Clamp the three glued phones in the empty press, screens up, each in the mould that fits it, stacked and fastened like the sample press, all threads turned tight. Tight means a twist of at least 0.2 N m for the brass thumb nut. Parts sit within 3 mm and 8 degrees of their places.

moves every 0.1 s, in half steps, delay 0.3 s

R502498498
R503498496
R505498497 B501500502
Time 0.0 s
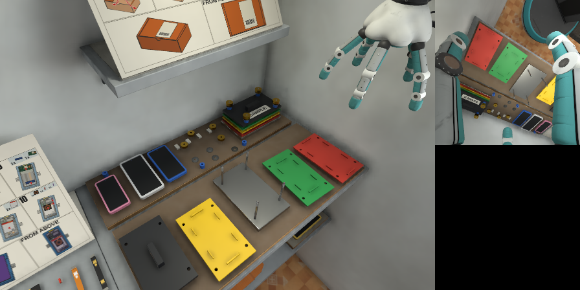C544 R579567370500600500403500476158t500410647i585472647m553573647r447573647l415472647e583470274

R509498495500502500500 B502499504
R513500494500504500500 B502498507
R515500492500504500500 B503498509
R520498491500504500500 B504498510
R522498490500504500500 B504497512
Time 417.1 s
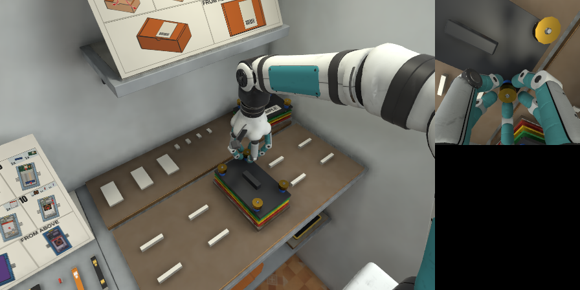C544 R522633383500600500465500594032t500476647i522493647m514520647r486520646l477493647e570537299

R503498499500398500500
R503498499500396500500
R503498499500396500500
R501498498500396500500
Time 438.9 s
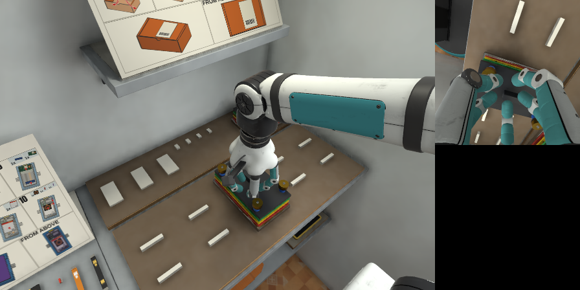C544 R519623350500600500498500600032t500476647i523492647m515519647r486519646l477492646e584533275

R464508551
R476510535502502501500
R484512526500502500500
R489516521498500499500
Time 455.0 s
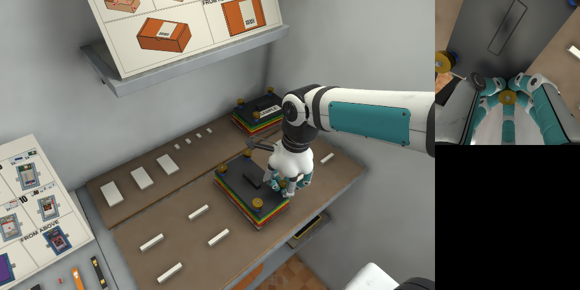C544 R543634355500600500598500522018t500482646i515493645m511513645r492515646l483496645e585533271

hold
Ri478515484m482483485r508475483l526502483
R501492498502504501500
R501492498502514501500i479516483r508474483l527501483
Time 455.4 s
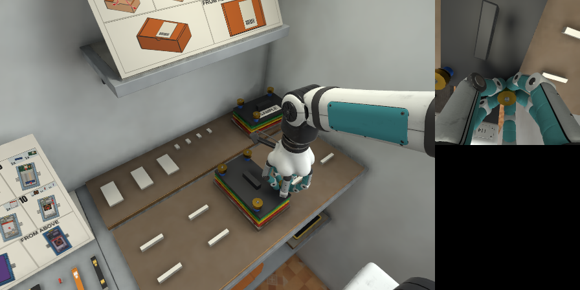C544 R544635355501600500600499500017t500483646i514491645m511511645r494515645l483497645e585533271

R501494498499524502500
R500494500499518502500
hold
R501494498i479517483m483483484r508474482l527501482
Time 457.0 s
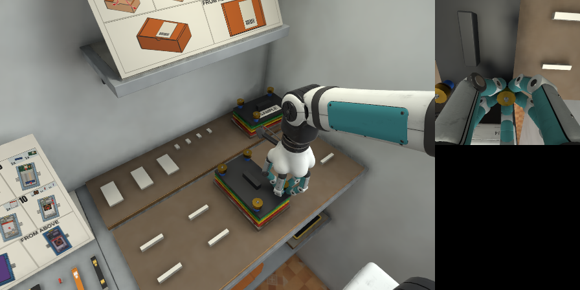C544 R544635356501600500597499474017t500483646i515496645m508513645r489513646l483494646e585533271

hold
hold
R501492498501512503500
R501492498501520503500l527507481
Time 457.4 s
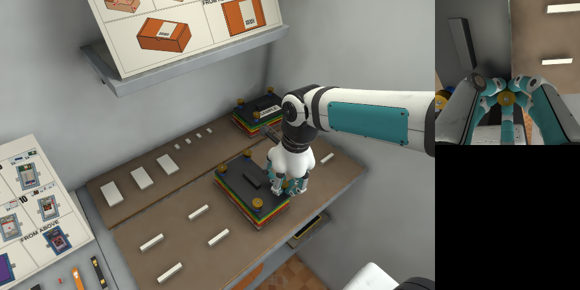C544 R544635356501600500593499464017t500483646i515495645m509513645r490513646l483493646e585533271

R501492498500516500500
hold
Rr509473481
hold
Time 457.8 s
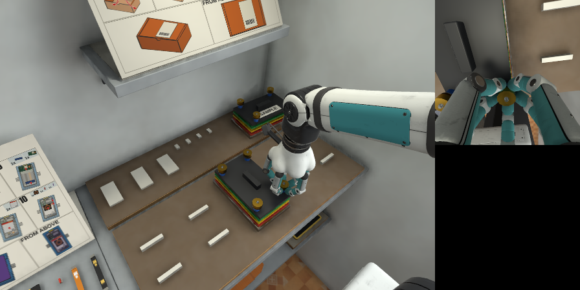C544 R544635355500600500590500456017t500483646i515494646m510512645r491514646l483495646e585533271

hold
R501492498500512500500
R501492498500520500500m484484486r508472481
hold
R501492498499506502500i480516483r507471481l528504480
hold
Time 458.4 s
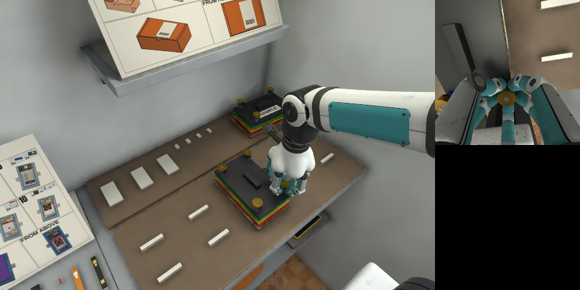C544 R544635355500600501589500454017t500483646i515494646m510512645r491514646l483495646e585533271

hold
R501492498500510500500m483485486r506471480l529503480
R501492498500518500500
Ri481517484m483486487r506470480l529502481
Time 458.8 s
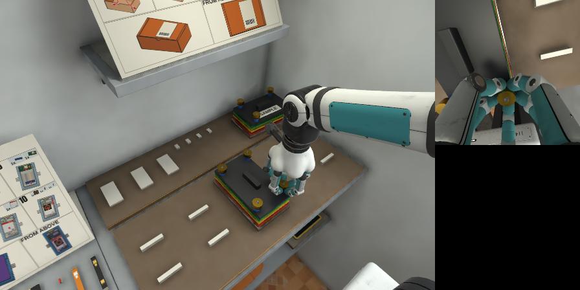C544 R544635356500600500586500449017t500483646i514493645m511512645r491515646l483496646e585533271

hold
hold
Ri482519484m482487487l529500480
Rt500510495i489508493m491493494r505484491l516501491
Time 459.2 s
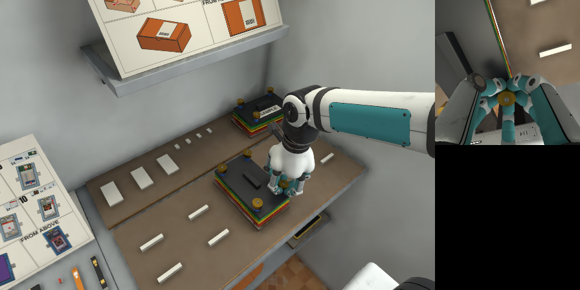C544 R544635356500600501582500443017t500483646i514493645m511511645r491515646l483496646e585533271

Rt500499500i499500500m500499500r501500500l501500500
Ri501500500m501500500r500501500l499500500
Rm500501500
R501486498498500499500t500500499i500501499r498499499l500499499
R501470498t500499499i500501499m499501499l500499499
R497460505499492502500t500496499i503500499m501503499r497502499l497498499
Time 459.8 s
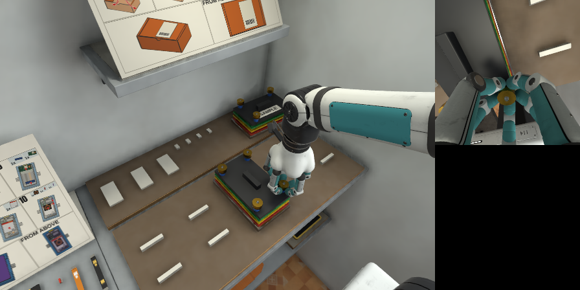C544 R544634355500600501582500443021t500481646i515491646m513512646r492517647l481496647e585533270

R489458514499480502500i504500499m502503499r497502499
R482468522498472499500t500497500i505500500m502504500r497503500l497498500
R479482527498468499500t500498501i504501501m501503501l498498501
R469490542500458500500i503501501m501503501
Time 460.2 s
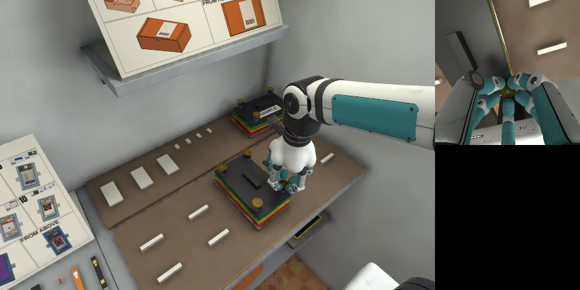C544 R543629356500600500583500445023t500480646i517491646m512514645r489517646l480495646e586533269

R455492562502442501500m500502501r499500500
R447496575502430501500
R445502579503426502500m500501501
R454506568503434502500
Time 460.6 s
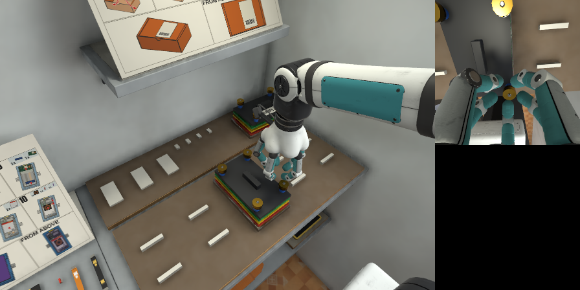C544 R538624362500600500595500468031t500476646i522492646m514518646r487520646l477493646e583533276

R469510547502450501500
R482514529500464500500
R487520520500470500500
R492518514500476500500
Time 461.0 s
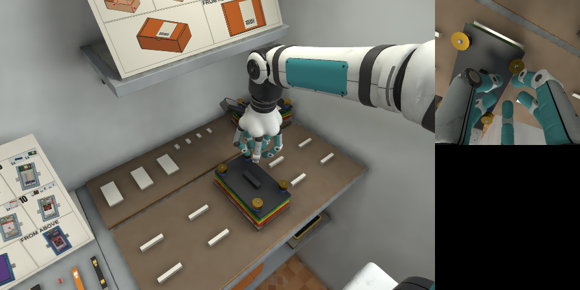C544 R525625379500600501597500524032t500476646i522492646m514520647r486519646l477493646e573535294

R499508506
R503500499500498500500
hold
hold
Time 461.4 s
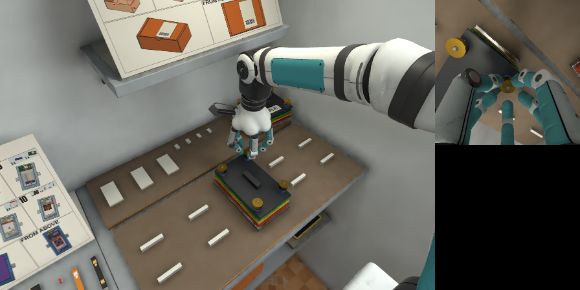C544 R522628383500600500591500542032t500476646i522492646m514520647r486519646l477493646e570537298

hold
R503508499
R503518499
R503522499
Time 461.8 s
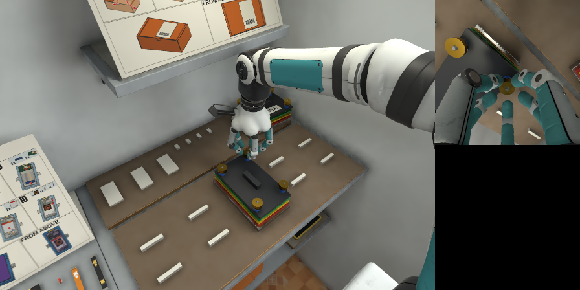C544 R522629383500600500590500543032t500476646i522492646m514520647r486519646l477493646e570537298

R503520499t500501500i499501500m499498500l501500500
R504512498t500504500i496502500m497496500r502497500l504501500
R503502499500502500500t500504500m497496500
Rt500505500i496502500m497496499l504501500
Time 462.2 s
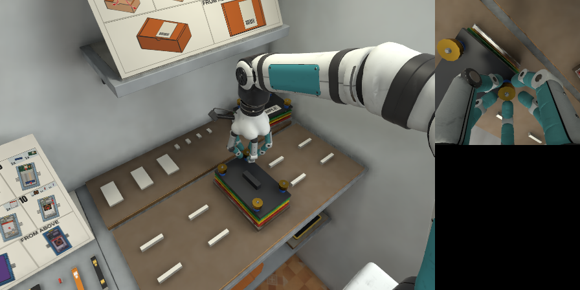C544 R522633383500600500590500543032t500476646i522492646m514519647r486519646l477493646e569537299

Rt500505500i496501500m497496499r502497500l504501500
Rt500499500i496501500m497496500r502497500l505501500
Rt500499500i495501500m500501500r502497501l500499500
Ri500500499m500500499r503496500l499500499
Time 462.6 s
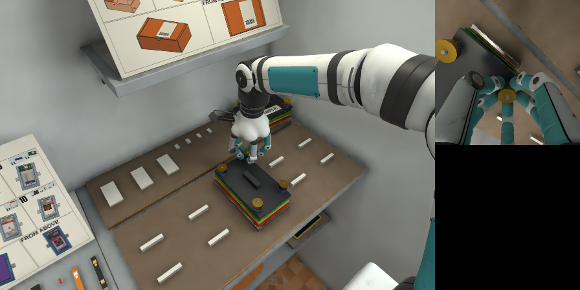C544 R522634383500600500591500542023t500481647i518494647m511515647r488516646l481494647e569537300

R501500498500504500500t500506497i494502496m496494496r503496497l508503496
R502500497500522500500t500513494i484505491m489485491r509488491l518506491
R501498498500540500500t500518490i476508485m485479485r513481484l525508485
R503498499500550500500t500518490i476508484m484479484r513480485l525507485
R503498499502548501500t500518490i475510483m482479482r512478484l525506484
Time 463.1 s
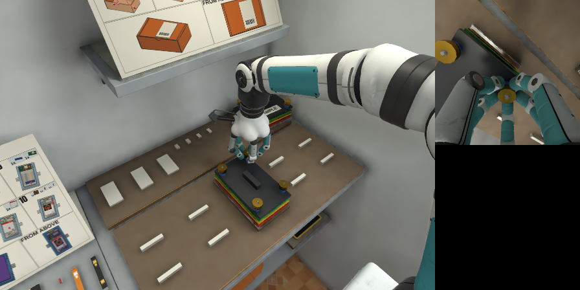C544 R523634383501600500593499536020t500481646i517494646m511514646r491515646l482495646e569537300

R503498499502530501500t500519489i475512482m480479481r511477483l527505483
Ri476514482r509476483l528502482
Ri477515482l529501482
Ri478516482r508475483l529500482
